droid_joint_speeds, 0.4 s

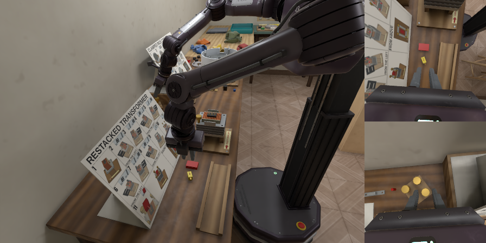R joints 92 28 -122 66 -48 -8 -32, 680 -246 120, 41 -11 -91, -27 -96 0, 34. L joints 104 46 -131 84 -54 27 -156, 519 278 143, -7 -25 -97, -96 27 0, 20. Torso joints 791. Base. Camera 514 775 629, 3 -82 -57, -100 0 -6

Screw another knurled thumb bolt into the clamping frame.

[-0.06, -0.03, -0.01, -0.07, 0.05, 0.00, -0.02, 0.69, 0.00, 0.00, 0.00, 0.00, 0.00, 0.00, 0.00, 0.82, 0.000, 0.000, 0.000, 0.000]
